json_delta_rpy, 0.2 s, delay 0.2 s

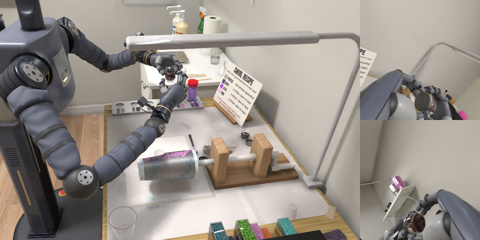R 505 6 314, -11 98 16, 85 1 52, 46, tips 15 15 125, 23 77 126, 7 76 126, -10 40 66, -21 39 59. L 501 44 319, 11 -98 -16, -98 -8 -17, 32, tips 14 -23 124, 24 -70 126, 7 -70 125, -10 -43 56, -22 -41 51. Base. Camera 458 -1022 811, 7 83 -56, 100 -6 3

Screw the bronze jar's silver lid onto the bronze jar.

{"right": {"grip": 0.31, "thumb": {"thumb_x": 0.1, "thumb_y": 3.3, "thumb_z": 0.0}, "index": {"index_x": 0.0, "index_y": -5.1, "index_z": 0.0}, "middle": {"middle_x": 0.0, "middle_y": -3.9, "middle_z": 0.0}}, "left": {"grip": 0.18, "thumb": {"thumb_x": 1.6, "thumb_y": -0.7, "thumb_z": -0.1}, "index": {"index_x": -0.4, "index_y": 1.3, "index_z": -0.5}}}
